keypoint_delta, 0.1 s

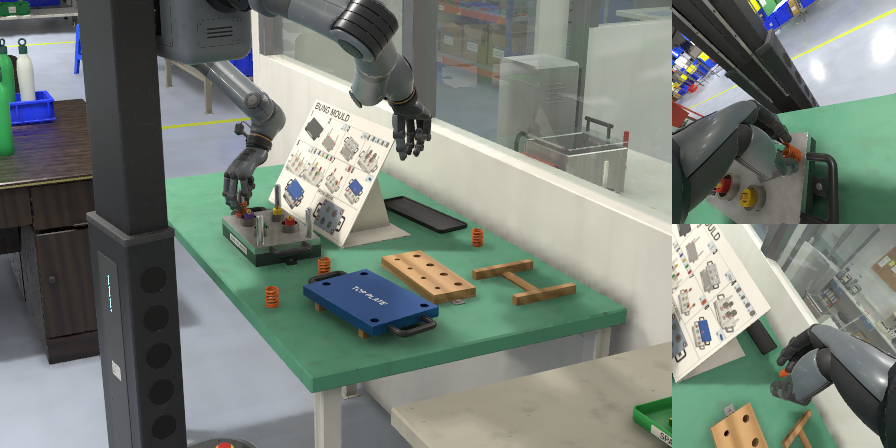R 157 576 2136, 0 100 1, 53 -1 85, 24, tips 17 26 124, 25 67 124, 6 67 124, -13 40 66. L -238 746 2294, 0 100 1, 52 -1 85, 25, tips 17 -24 124, 25 -65 124, 6 -66 125, -14 -43 56. Base. Camera 828, 0 33 94, 100 1 0

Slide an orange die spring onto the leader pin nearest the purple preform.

Rt500500500i500500500m500500500r500500500 L500500500508500513492500487t500507500i501490501m500489500r500501504 B500500500
